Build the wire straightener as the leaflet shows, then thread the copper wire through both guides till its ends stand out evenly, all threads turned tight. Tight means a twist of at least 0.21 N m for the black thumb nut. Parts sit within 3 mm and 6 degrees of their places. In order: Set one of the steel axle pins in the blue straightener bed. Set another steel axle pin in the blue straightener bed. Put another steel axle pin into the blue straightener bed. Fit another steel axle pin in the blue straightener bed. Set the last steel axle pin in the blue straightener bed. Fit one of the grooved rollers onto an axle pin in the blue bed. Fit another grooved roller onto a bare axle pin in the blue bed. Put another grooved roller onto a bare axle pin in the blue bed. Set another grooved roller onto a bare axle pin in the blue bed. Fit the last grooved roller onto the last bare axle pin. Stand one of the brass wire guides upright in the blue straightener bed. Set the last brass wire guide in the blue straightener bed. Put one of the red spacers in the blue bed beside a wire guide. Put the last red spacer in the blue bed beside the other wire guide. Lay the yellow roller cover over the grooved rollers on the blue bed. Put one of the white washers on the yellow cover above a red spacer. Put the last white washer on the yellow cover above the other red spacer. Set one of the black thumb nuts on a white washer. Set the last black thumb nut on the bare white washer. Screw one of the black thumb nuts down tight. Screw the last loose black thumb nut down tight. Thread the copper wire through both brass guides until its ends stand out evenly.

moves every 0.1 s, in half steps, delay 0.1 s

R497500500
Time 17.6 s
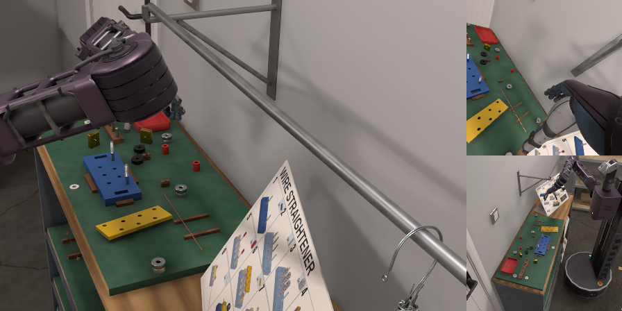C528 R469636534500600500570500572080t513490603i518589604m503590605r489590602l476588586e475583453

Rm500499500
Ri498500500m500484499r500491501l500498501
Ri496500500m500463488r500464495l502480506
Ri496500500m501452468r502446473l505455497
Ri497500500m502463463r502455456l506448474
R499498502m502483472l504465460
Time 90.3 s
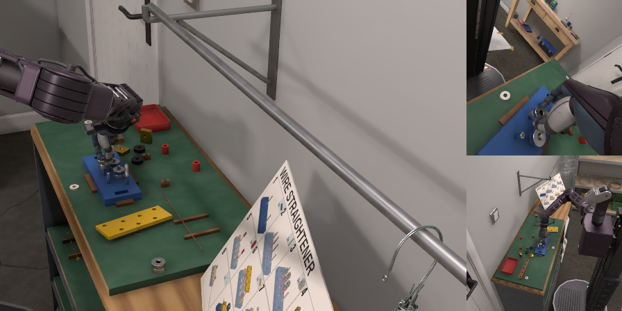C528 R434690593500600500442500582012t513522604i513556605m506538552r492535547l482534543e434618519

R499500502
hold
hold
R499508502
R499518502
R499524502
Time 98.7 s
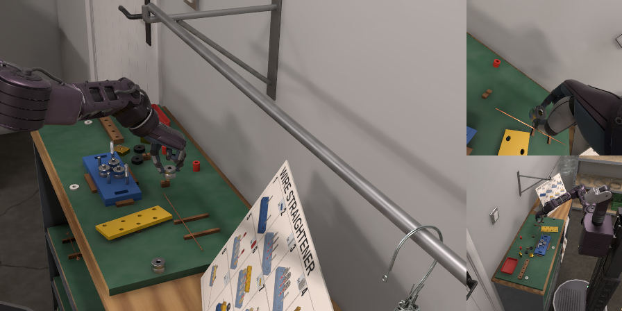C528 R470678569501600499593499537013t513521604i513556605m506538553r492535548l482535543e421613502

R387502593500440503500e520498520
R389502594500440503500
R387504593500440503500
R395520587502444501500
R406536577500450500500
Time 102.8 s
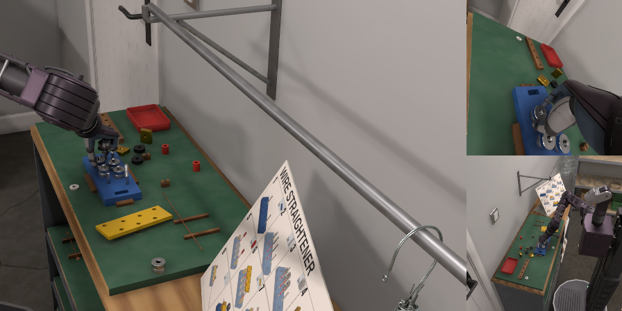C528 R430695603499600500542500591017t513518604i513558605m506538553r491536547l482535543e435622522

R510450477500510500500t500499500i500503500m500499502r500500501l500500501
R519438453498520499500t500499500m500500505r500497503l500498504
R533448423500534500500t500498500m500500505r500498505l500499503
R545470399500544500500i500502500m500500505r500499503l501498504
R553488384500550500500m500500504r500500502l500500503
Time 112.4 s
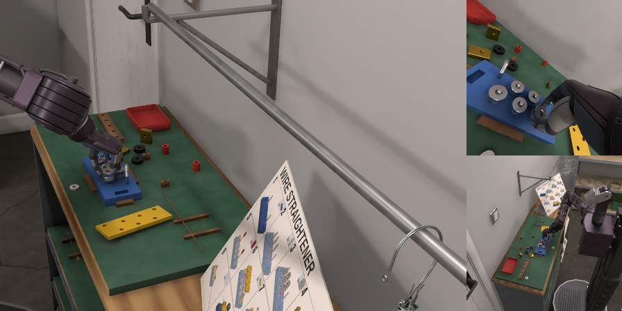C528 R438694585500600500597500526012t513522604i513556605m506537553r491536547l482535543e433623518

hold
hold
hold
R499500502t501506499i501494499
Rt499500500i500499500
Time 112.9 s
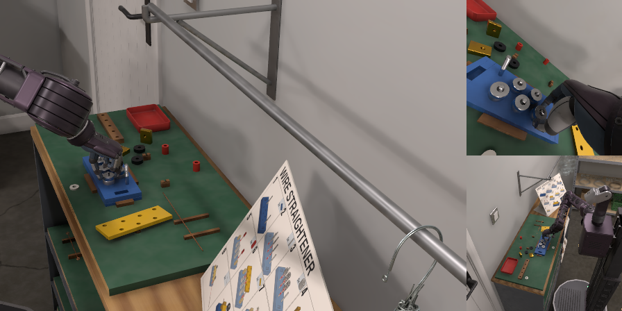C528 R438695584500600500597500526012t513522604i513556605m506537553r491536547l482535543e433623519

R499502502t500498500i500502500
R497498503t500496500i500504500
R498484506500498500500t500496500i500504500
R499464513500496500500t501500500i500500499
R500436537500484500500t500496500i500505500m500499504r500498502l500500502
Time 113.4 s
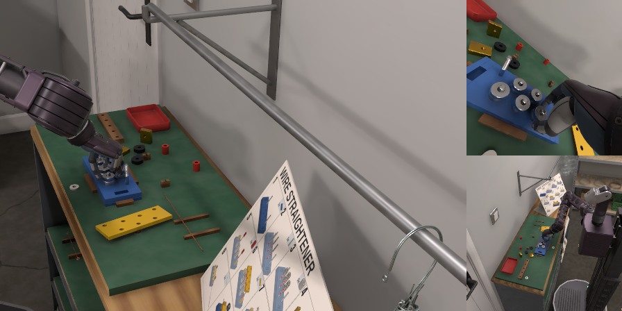C528 R438692585500600500596500527018t513517604i513560605m506537553r491536547l482535543e433622518

R499422568500468500500i500505500m500500505r500499502l500499503
R500434606500450500500m500500505r500498506l501498505e534458561
R502460632500438500500m500500505r500499504e540464585
R503490646500432500500m499500504l500500503e538478599
R501516639500434500500m499500503r500500502l500500501e528496602
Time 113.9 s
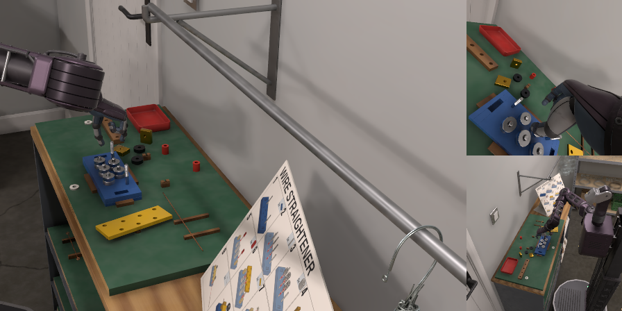C528 R438680608500600500580500560023t512514604i513565605m506537560r491534552l482533548e441614535

R499546613500446500500m500500502l500500501e519518588
R499566581501460498500r500500502l500500501e509534569
R499564544503478500500r500500502e503536537
R498548517l501500501
R499528502l501500501
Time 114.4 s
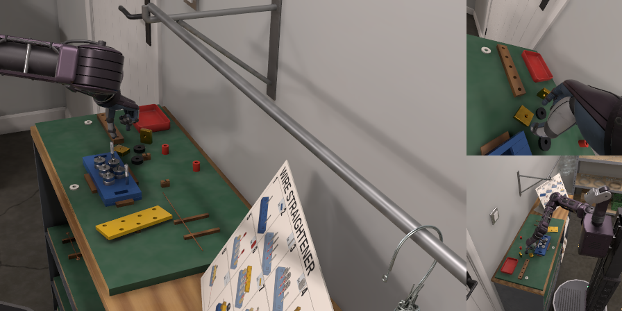C528 R439691630500600500554500584024t513514604i513565605m506537562r491534555l482533549e443620550

R498514499500500500500
hold
R497502500
hold
hold
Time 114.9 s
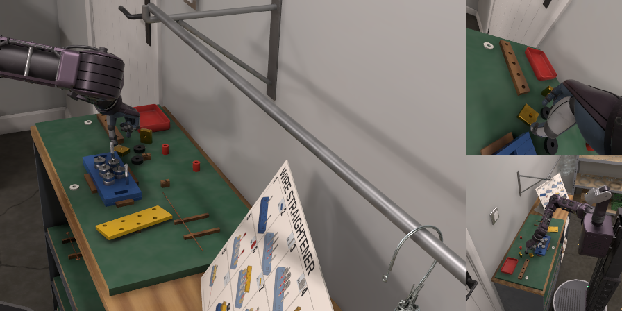C528 R439694629500600500553500585024t513514604i513565605m506537562r491534555l482533550e443621550

hold
hold
hold
R497500500
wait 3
R493508502
R489514506
R486520509
R488520508
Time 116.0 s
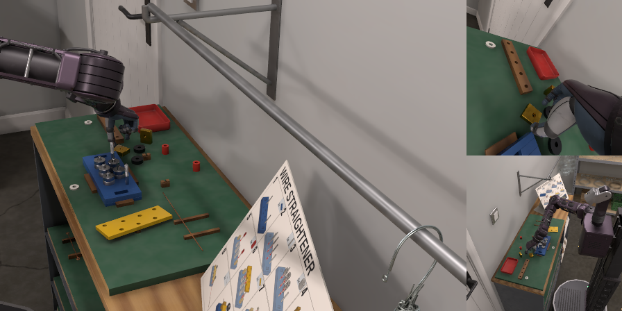C528 R437697630500600500553500585024t513514604i513565605m506537562r491534555l482533550e443623552

R490524505
R496526502
R499520502
R499514502
hold
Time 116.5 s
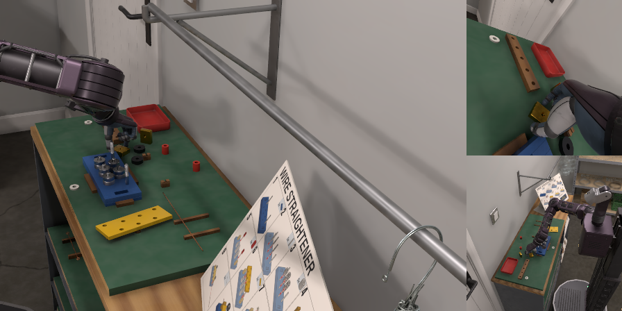C528 R437702631500600500554500584024t513514604i513565605m506537562r491534555l482533550e442628553

hold
hold
Rt500505500i500495500
R497500500
Ri500494500
Rt500504500i500494500
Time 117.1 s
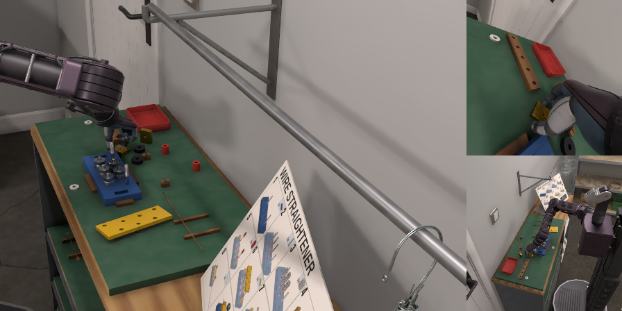C528 R436703631500600500553500585017t513518604i513560606m506537562r491534555l482533550e442628553

R499500502t500504500i500494500
Rt500501500i500498500
Rt501505499i501494498m500500499r500500499l500500499
R498498499t501510498i502490497m500500497r500500497l500500498
R498488499t501512497i502488496
R500472500i501489497m500500497l501500498
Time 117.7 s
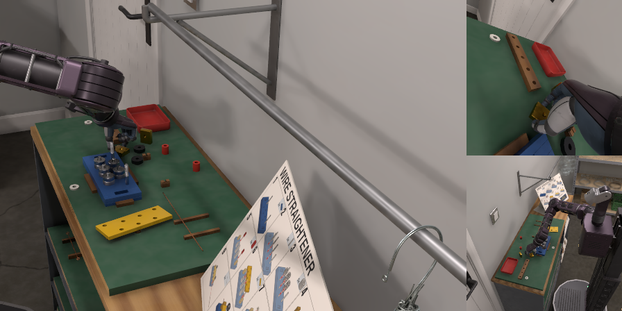C528 R436701631500600500553500585015t513519604i513557605m506537560r492534553l482533548e442628553

R501462498500502500500t501513497i501488497m500500497r500500498l501500498e505472494
R509460492500508500500r500500498e505470488
R525474474500520500500m500500497r500500498l500500498e500484479
R544488459500534500500e497494460
R562498440500548500500m500500497r500500498l500500498e494500455
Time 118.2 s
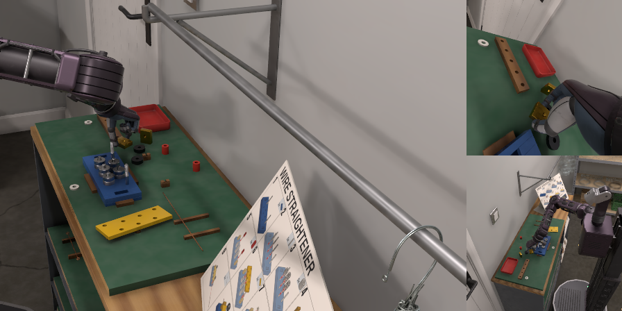C528 R442695626499600500564500577015t513520604i513557605m506537556r492534551l482533546e442623548

R576498431498556499500e492500451
R583500423498560499500e491500452
R584498422498564499500m500501498r500501498l500501499e490502457
R583498423500564500500e492496467
R583498423498564499500
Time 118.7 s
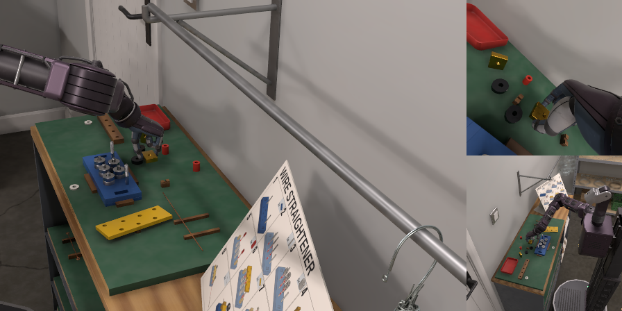C528 R462695607499600500594501535015t513520604i513557605m506538553r492534548l482534544e440623537

R583498423500562497500
R583498423498562499500r500501499l500501499
R576498428500558500500
R568502437498550499500e500500500
R549514455498536499500e502502507
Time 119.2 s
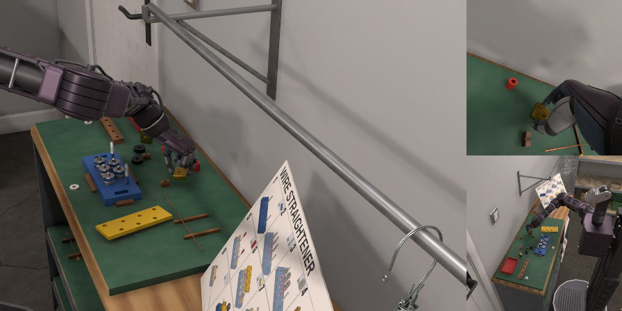C528 R482696589499600500599501485015t513520604i513557605m506538552r492535547l482535543e439623533

R531526471498524499500
R512530486
R503526497
R497518503
R497510503
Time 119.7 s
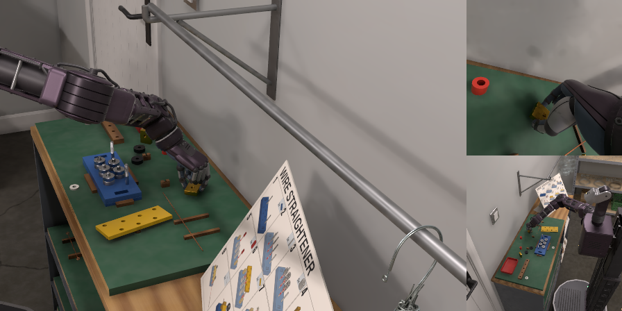C528 R487702585500600500597500475015t513520604i513557605m506538552r492535547l482535543e439626536

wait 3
R497500500t500506499i501494499
R497502500t500499500i500499500
Rt500498500i500502500
R498502499501502498500t500496500i500504500
R497500497507502498500t500494500i500508500m500499502r500500501l500500501
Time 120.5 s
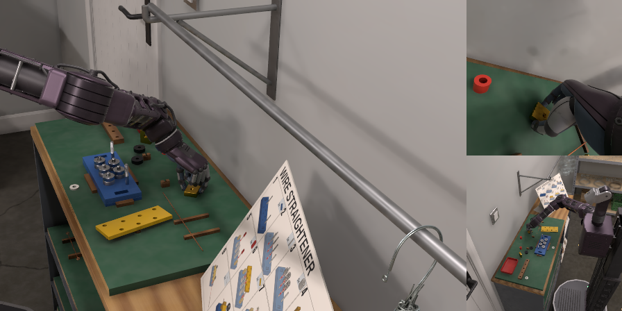C528 R486703585500600500597500474018t513517604i513558605m506538552r492535547l482535543e439627536

R497496495514500496500t500493500i500510500m500499506r500498503l500500503
R495494493528500492500i500509500m500499507r500499505l500499503
R495492490539500489500t500499500i500504500m500499506l501498505
R495494488547500488500i500499500m500500504r500500502
R495496488552498486500m500500503r500500502l500499502
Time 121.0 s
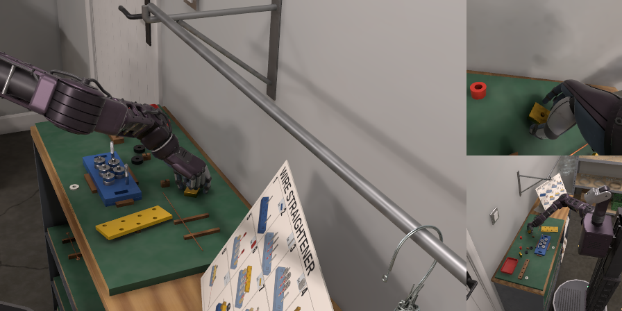C528 R486702584507597525597500474028t513512604i513568605m506536560r492534552l482533548e435628525

R493500486552498486500l500500501
R493502486550500485500r500500502l500500501
R495504488549500487500
R495504490546500487500r500500502
R497502492535500490500l500500501
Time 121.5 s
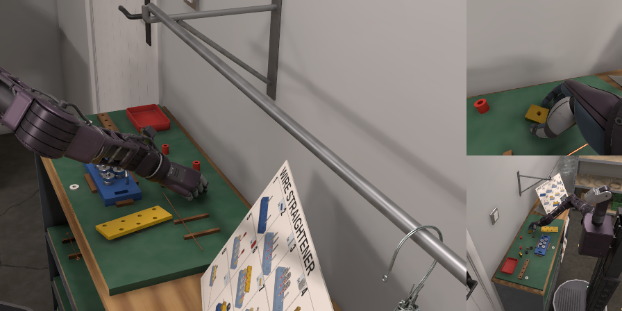C528 R486702582517576563597500475026t513512604i513566605m506536562r492534554l482533549e426633512

R497500495524500494500
hold
R497500500504500498500
hold
hold
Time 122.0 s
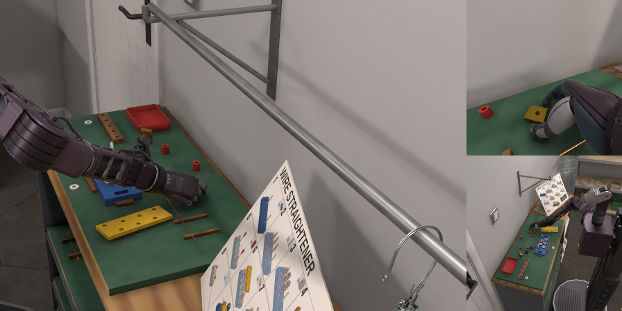C528 R485702581518568571597500475026t513512604i513566605m506536562r492534555l482533550e423636510

hold
R500500503
R502504501500498500500e494512500
R502506501500496500500
R500506500
hold
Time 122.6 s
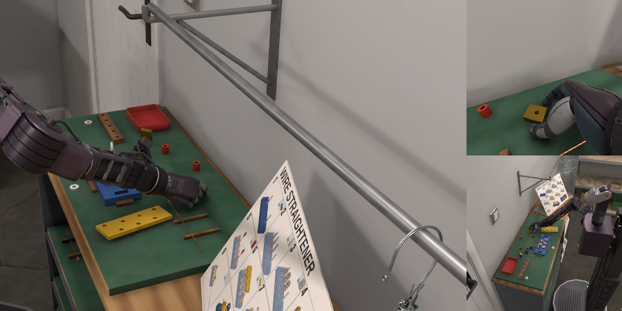C528 R486703581517568571597500476026t513512604i513566605m506536562r492534555l482533550e423637510

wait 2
R499500502t500505500i500495500
Re494510498
R499502502i500495500
Rt500504500i500495500
Rt499504500
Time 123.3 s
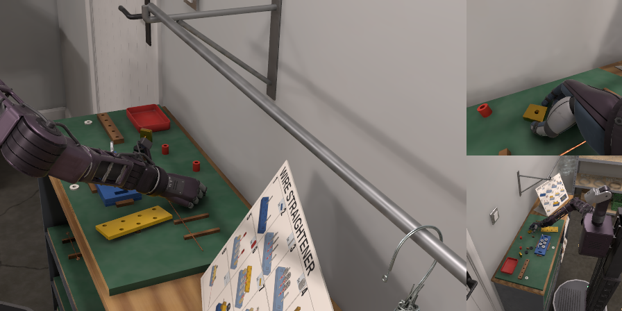C528 R486703581517568571597500476020t513516605i513562605m506536562r492534555l482533550e422639510

Rt499504500i500495500
Rt499505500i500495500
R499500502t499500500i500495500
Rt499504499i500496499
Rt500509498i501492498m500500498r500500498l501500498
R499496502t500514497i501489497m500500497
R499490502t500511498i501491498r500500497
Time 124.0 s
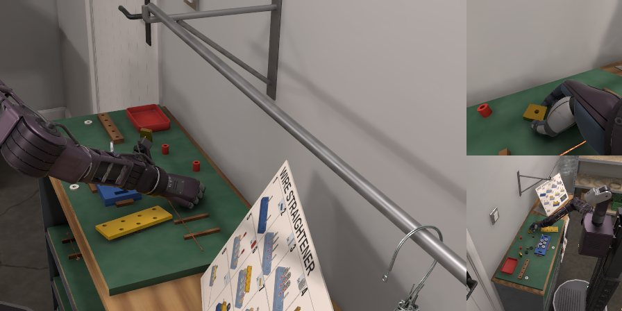C528 R486703581517568571597500476015t513519605i513557605m506536561r492534554l482533549e422638510

R499476502t500506499i500495499m500500497l500500498
R499464502t501505499i501496499m500500497r500500498l500500498
R500446503497498500500r500500498
R500434503490494502500i501494499m500500498l500500498
R503444505478488504500t501507499i500493498m500501498r500501498
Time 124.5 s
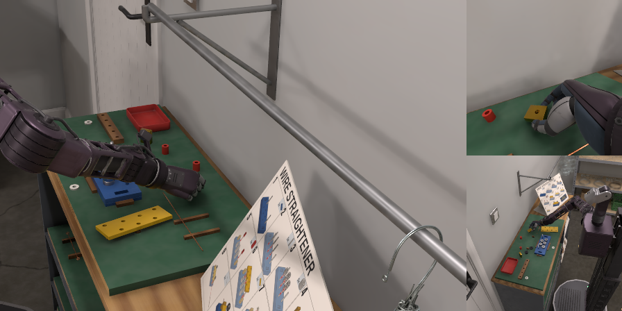C528 R486693582516570569598500478015t513519604i513558605m506536557r492534551l482533546e423632507

R505468510466482505500t501508499i500492498
R507486514455478506500t501509498i501491497m500501498r500501498l500501498
R508492515447474507500t502511498i502490498m500500498
R507494514444472504500t502512497i502489497r499501498
R507496514443472501500l500501499
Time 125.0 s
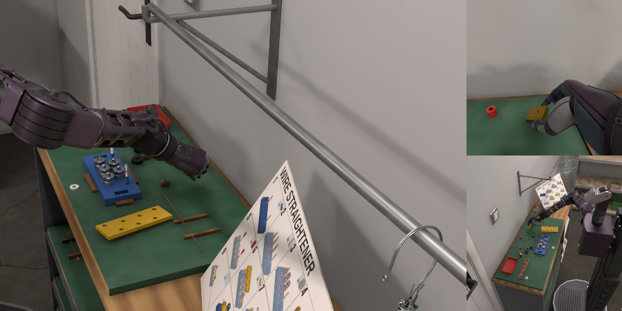C528 R488689583502592539600500497015t513519605i513557605m506537554r492535548l482534544e430623514

R505496515443472498500
R505496515443472495500t500511497m500501499r500501499
R504498517443472493500e531484556
R505498515444472491500
R504498517445472487500
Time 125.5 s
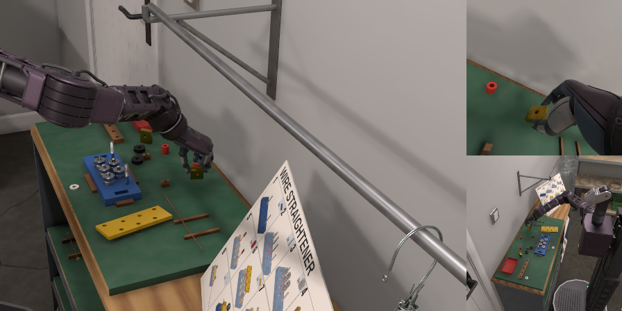C528 R489690585501600496598500519015t513519604i513557605m506538553r491536547l482535543e437620527

R501500514445472484500
R501500514446472482500e520490557
R501500514448474481500e517492557
R501500514452476479500e512496550
R498502511457478479500e509504545
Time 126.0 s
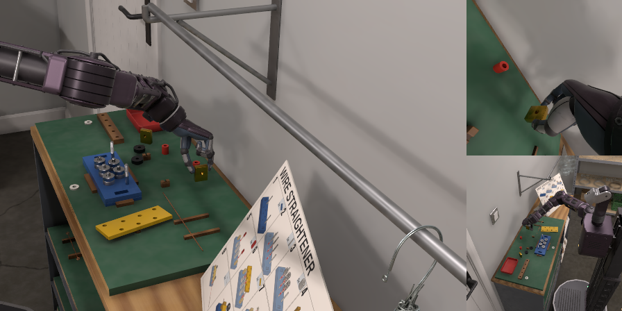C528 R491689587521587454591500542015t513519604i513557605m506538553r492536547l482535543e442619541

R499500507470482482500
R498500506481488489500
R497504503
R497510500
R497508500498500499500
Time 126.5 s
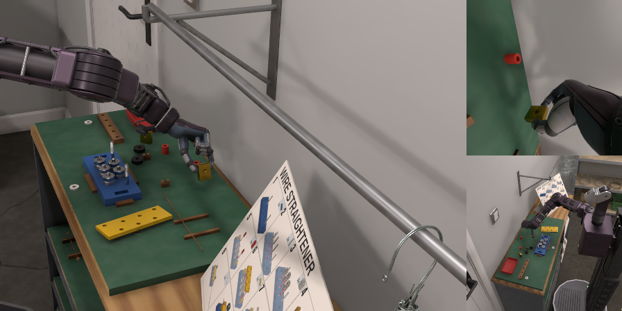C528 R491690588535573442586500551015t513519604i513557605m506538553r492536547l482535543e443620546

hold
R497498500500500500500
hold
hold
R497502503
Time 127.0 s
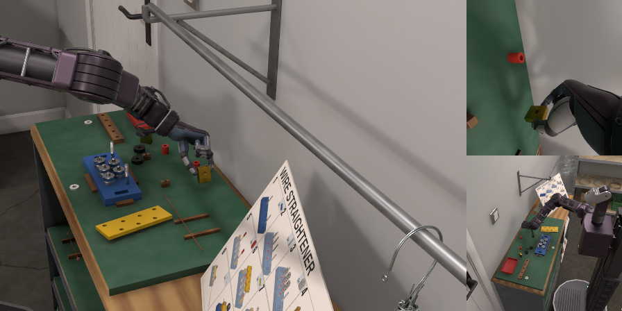C528 R491691588535573442586500551015t513519604i513557605m506538553r492536547l482535543e443621546

R498508506
R496518505
R497524503
R497524500
R497516500
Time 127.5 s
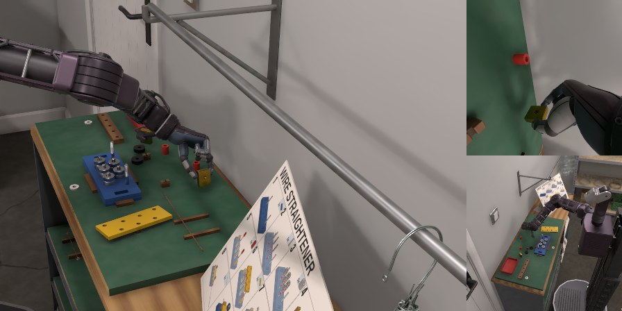C528 R491696588535573442586500551015t513519604i513557605m506538553r492536547l482535543e442624548

hold
R497500500
hold
hold
R498498499506500502500
R498496499512500505500
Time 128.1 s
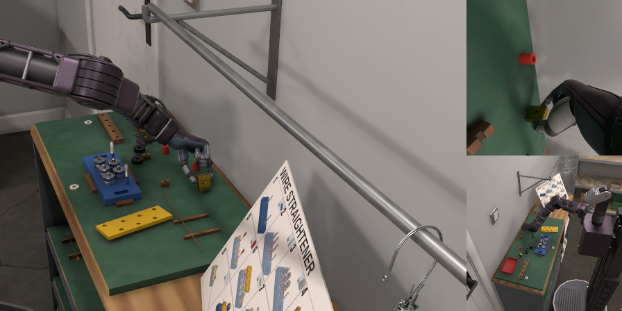C528 R491697588535574442586500551015t513519604i513557605m506538553r492536547l482535543e442624547

R501496496518500510500
R501494496524500513500
R501496496522500511500
R500496497516500509500e497490479
R497500500509500505500
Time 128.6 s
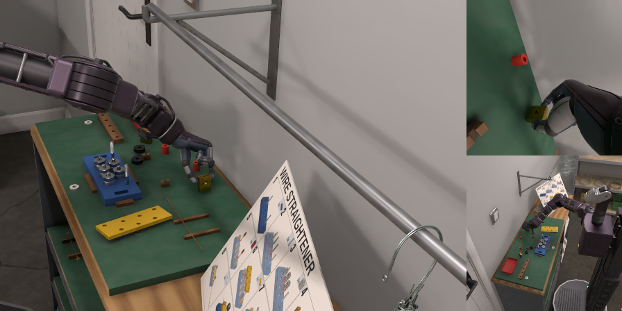C528 R492697587527585455586499551015t513519604i513557605m506538553r492536547l482535543e441623540

R497502500
R497504500
hold
R499500502
hold
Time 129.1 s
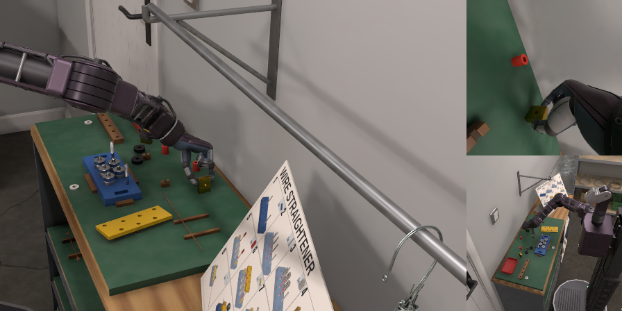C528 R492698587527586457586499551015t513519604i513557605m506538553r492536547l482535543e441623540

hold
Rt501512497
hold
Rt501506499i501495499
R497500500499500502500t500499500i500499500
Rt500498500i500502500
Rt500496500i500504500
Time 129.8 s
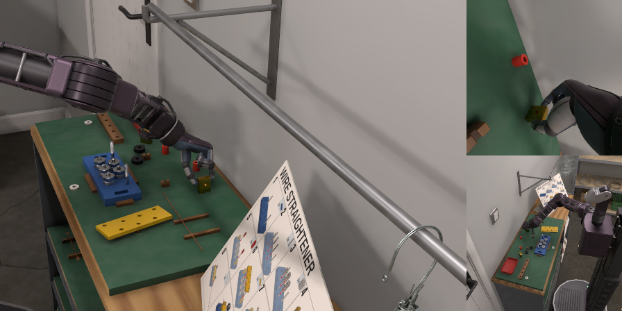C528 R492698587526586456586500551018t513518604i513559605m506538553r492536547l482535543e441623541

R498498499503500503500t500494500i500507500m500499502r500500501l500500501
R498496499512500505500t500495500m500499505r500498505l500500503
R501492496522500511500t500497500r500499503l500498504
R502492491535500520500m500500505r500498505l500499502
R505490488544500528500m499500505r500499504l501498503
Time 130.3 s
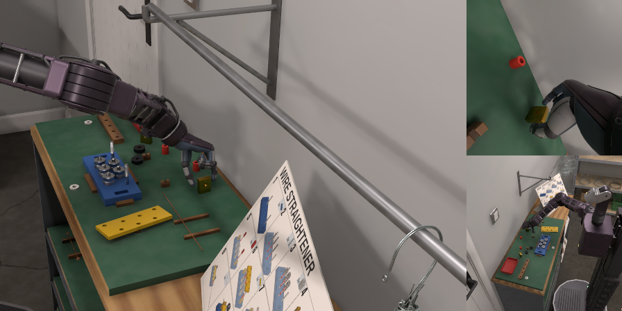C528 R492698587519593469586500551026t513513604i513565605m506537558r492535551l481534546e440622535

R505490488549500529500r500499504l501499503
R507490492543500524500m500499503r500500502
R505492494531502516500r500500501e491490477
R503494497518500510500m500500501r500500501l500500501e496490489
hold
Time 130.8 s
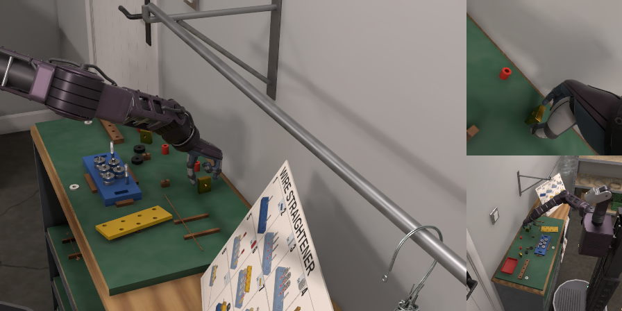C528 R493696586500600500586500551026t513512604i513565605m505536562r492534555l482533550e437620527

R497498500502500501500
hold
hold
R496502502t500505500i500495500
R496504502
R496504502
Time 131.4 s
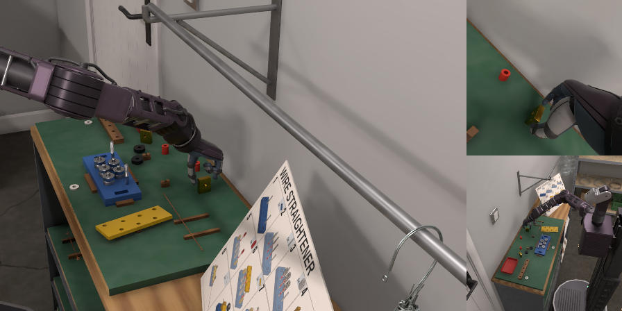C528 R493696586500600500586500551023t513514604i513563605m505537562r492534556l482533550e437620527

Rt500504500i500495500
hold
Rt500504500i500495500
Rt500499500i500499500
Rt500504499i501495499r500500499
Rt500509498i501491498m500500497r500500498l500500498
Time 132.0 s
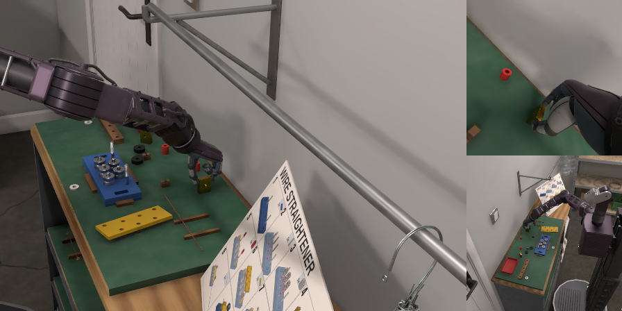C528 R493697586500600500586500551017t513518604i513558605m505537562r492534556l482533550e437620527

R497496500t500512498i501488497l501500498
R494484500i501489497r500500497
R490470499t501512498i501488497m500500497l501501498
R470452495500502500500r500500498
R445444490t501512497m500500497r500500498l500500498
